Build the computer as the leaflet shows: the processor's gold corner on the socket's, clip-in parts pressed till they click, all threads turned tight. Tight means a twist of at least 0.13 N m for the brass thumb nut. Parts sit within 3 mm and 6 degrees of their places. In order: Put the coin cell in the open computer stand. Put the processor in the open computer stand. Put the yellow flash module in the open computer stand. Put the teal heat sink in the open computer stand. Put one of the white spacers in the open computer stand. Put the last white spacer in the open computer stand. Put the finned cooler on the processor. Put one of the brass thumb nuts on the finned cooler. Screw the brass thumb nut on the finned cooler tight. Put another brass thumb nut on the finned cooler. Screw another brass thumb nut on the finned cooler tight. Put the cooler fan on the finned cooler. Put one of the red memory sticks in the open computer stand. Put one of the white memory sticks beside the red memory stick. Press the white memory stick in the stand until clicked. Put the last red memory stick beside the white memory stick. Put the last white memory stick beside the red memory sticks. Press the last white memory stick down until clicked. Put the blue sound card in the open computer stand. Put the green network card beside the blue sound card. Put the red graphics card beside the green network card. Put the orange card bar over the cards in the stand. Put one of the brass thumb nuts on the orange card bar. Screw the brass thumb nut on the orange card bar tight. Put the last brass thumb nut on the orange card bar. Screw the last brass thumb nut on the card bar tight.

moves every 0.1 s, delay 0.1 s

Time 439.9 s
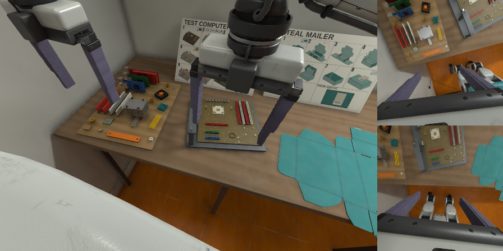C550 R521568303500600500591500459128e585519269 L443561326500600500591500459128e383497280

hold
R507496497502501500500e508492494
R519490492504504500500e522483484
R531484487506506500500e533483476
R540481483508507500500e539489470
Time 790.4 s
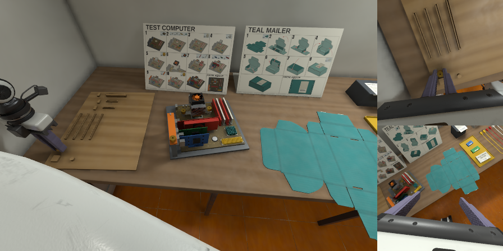C550 R580538277515591540570518431128e625511212 L382626328500600501598501479018e366546256

L500494500
hold
hold
hold
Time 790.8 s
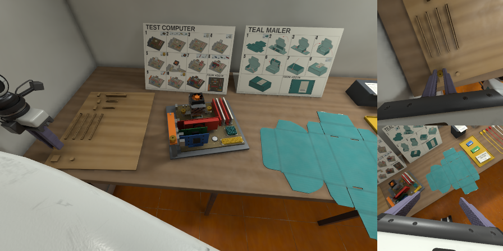C550 R580538277515591540570519431128e625511212 L382623328500600501598500479018e366547255

hold
L520484505500494499500
L538470509500488499500
L541473510499487500500
L538484509499488500500
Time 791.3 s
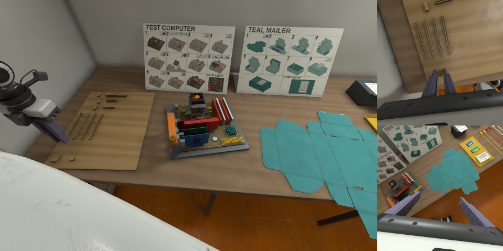C550 R580538277515591540570519431128e625511212 L393615330500600501600500490018e366546258

L538489510500488500500
L541489510500487499500
L547489511500485499500
L551489512500483499500
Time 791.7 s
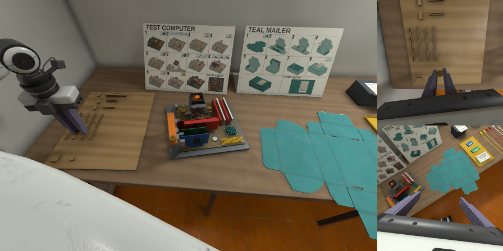C550 R580538277515591540570518431128e625511212 L410610335500600500600500510018e368542270

L554488513500482500500
L556488513500482499500
L557488513500482499500e528479544
L556488513500481499500
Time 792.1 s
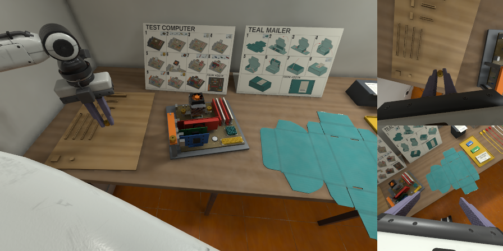C550 R580538277515591540570518431128e625511212 L437605340500600500592501538018e379532294

L554488514500482499500
L552490512500483499500
L548491512501484499500
L544492511501485499500
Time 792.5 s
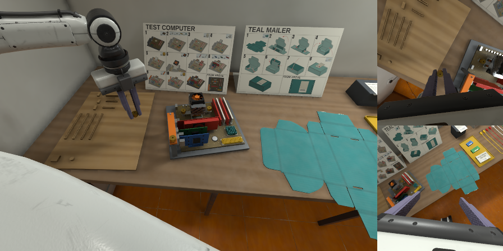C550 R580538277515591540570518431128e625511212 L460600346500600500579500561018e394524310

L539493509500487499500e533488521
L536496508500489500500
L538501509500488500500
L540507510500487499500
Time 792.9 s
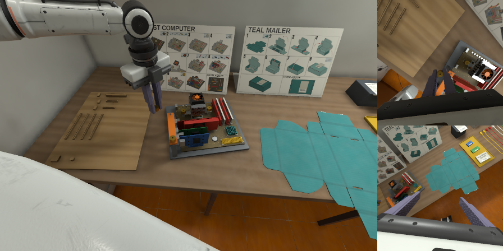C550 R580538277515591540570518431128e625511212 L474598349500600499568501573018e405521316

L527506507501492499500
hold
hold
hold
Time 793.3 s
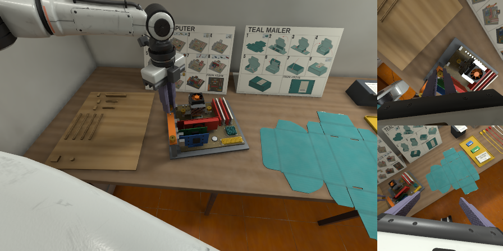C550 R580538277515591540570518431128e625511212 L483600351500600500561500580018e415521321

L500500500
hold
L500502500
L500506500499499500500
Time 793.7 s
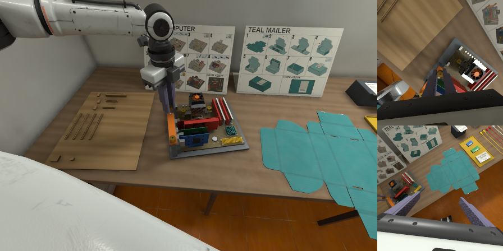C550 R580538277515591540570519431128e625511212 L483600351500600500561500579018e415521321

L500509500
L500509500500500501500
L500507501
L500507501
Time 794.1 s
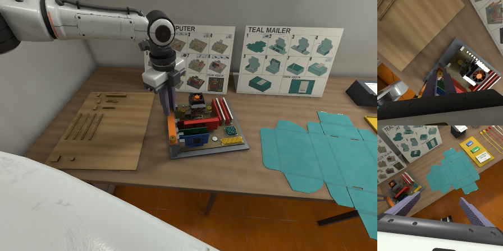C550 R580538277515591540570519431128e625511212 L483604351500600499560501580018e416522322

L500505500
hold
L500501500
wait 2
L500502500500522500500e501499500
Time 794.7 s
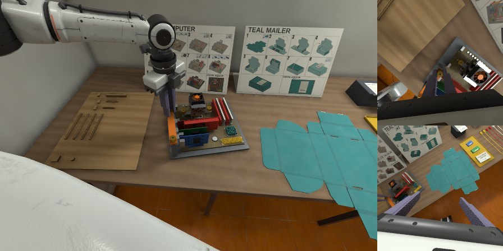C550 R580538277515591540570519431128e625511212 L483605351499600500560501580018e416523322

L501503500500545500500
L501504500499554500500
L500504500499555500500e501503501
L500504500500555500500e499501500
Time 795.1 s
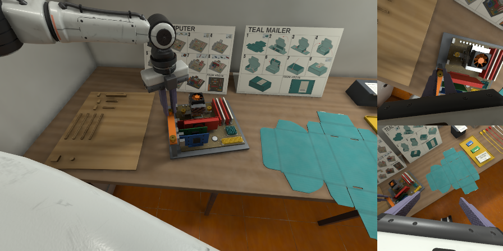C550 R580538277515591540570519431128e625511212 L484605352499600500596501530018e417523322

L500504500500555500500e501503501
L500504500500555501500e501504501
L500503499500555501500e499503500
L500503499500556500500
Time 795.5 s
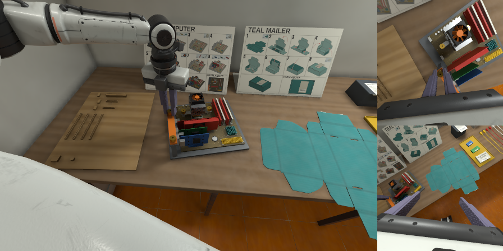C550 R580538277515591540570519431128e625511212 L484605352500600500592501460018e416524322

L499503500500556500500
L499503500500555500500e499503500
L499503500500555500500
L499503500500555500500
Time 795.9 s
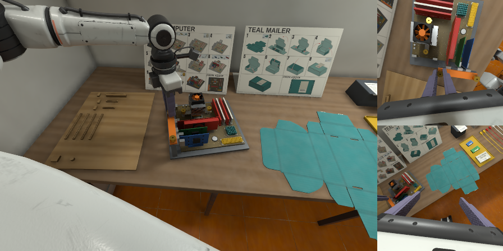C550 R580538277515591540570519431128e625511212 L484605351500600500523500403018e416526322

L499503500500555500500e499502500
L499503500500555500500
L499503500500555500500
L499503501500555500500e499503500
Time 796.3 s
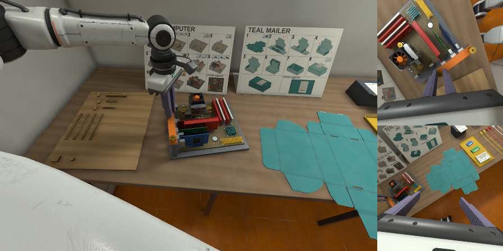C550 R580538277515591540570519431128e625511212 L484606351500600500445500416018e415527322

L499503501500555500500
L499503501500555500500
L499503501500555500500e500501500
L499503501500555500500
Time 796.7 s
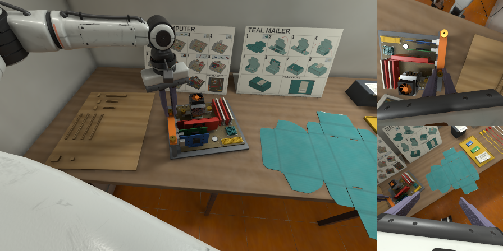C550 R580538277515591540570519431128e625511212 L484606351500600499404500473018e415528322

L499503501500555500500
L499503501500555499500e500501500
L500503501500552500500
L500503501500533500500
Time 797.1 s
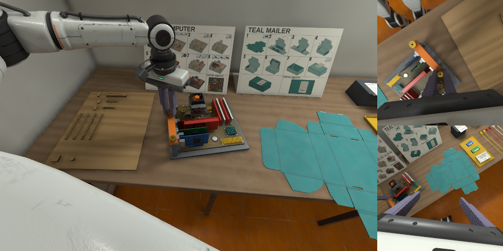C550 R580538277515591540570519431128e625511212 L484605351500600499420501559018e415528322

hold
hold
L500503501500501500500
hold
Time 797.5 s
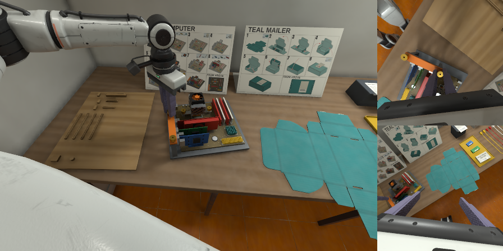C550 R580538277515591540570519431128e625511212 L483605351500600499433500574018e415528322

hold
L500503501500500500510
hold
hold
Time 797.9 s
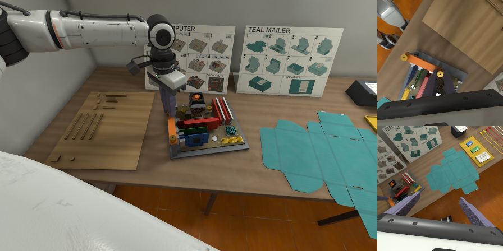C550 R580538277515591540570519431128e625511212 L483606351500600499433500574028e415528322

hold
L500500500500496500500
L500499500500477500500
L501500500500457500500
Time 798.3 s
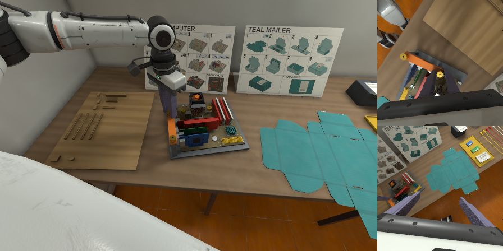C550 R580538277515591540570519431128e625511212 L483606351500600499428500570028e415528322

L500500500500447500500e498497499
L500500500500445500500
L500499500500445500500
L500501500500445500500e501497500
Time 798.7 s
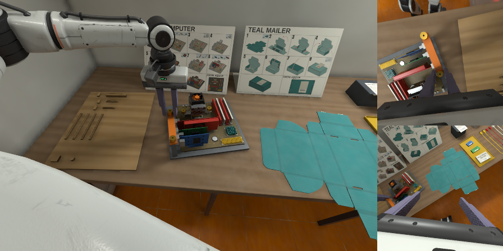C550 R580538277515591540570519431128e625511212 L484606351501600499401500489028e415528322

L500500500500445500500
L501500500501445500500
L500500500500445501500e501497500
L500500500500445500500
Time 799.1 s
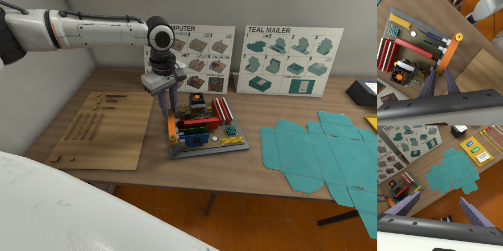C550 R580538277515591540570519431128e625511212 L484606351500600500441500419028e415527322

L500500501500445500500
L500500500500445500500e501497500
L500500500500445500500
L500500500500445500500
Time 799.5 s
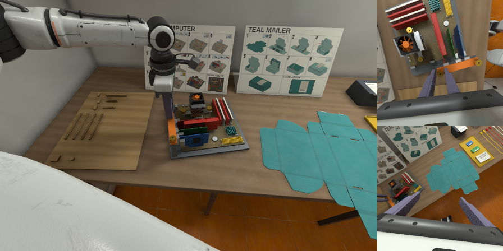C550 R580538277515591540570519431128e625511212 L484606351500600501509501400028e415526322

L500500500500445500500e504496501
L500500501500445500500
L500500501500445500500
L500500500499445500500
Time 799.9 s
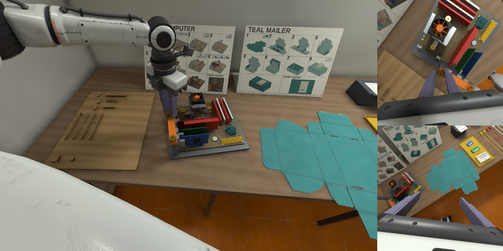C550 R580538277515591540570519431128e625511212 L484606351500600501579501439028e416525322

L500500500500446500500e502496500
L500500500500446500500
L500500499500445500500
L500500500500445500500e502495500
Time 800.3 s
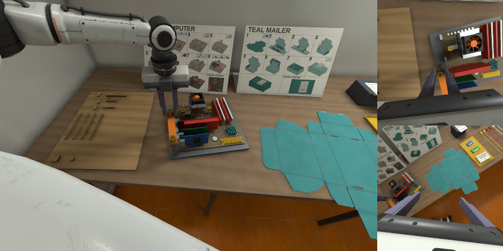C550 R580538277515591540570519431128e625511212 L484606351499600500599501516028e417524322

L499500500500445500500
L499500500500445500500
L500500499500445500500
L500500500500447500500e500495499
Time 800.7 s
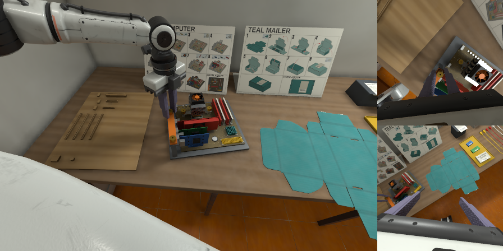C550 R580538277515591540570519431128e625511212 L483606351499600499546501589028e417523322

L500500500500460500500
L500500500500475500494
L500500500500488500500
L500500500
